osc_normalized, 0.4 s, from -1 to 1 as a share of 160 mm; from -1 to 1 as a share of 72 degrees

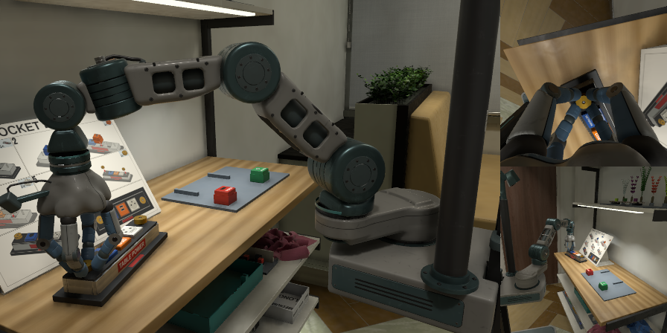R 436 521 62, 0 0 -100, 67 -74 0, 20, tips 0 -19 156, 19 0 156, 0 20 156, -20 0 156. Base. Camera -159 871 392, 56 -78 -26, -82 -58 -2

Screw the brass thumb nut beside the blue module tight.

[0.000, 0.000, 0.000, 0.001, 0.000, -0.237, 0.94, 0.000, 0.000, 0.000, 0.000, 0.000, 0.000, 0.000, 0.000, 0.000, 0.000, 0.000, 0.000, 0.000, 0.000, 0.000]
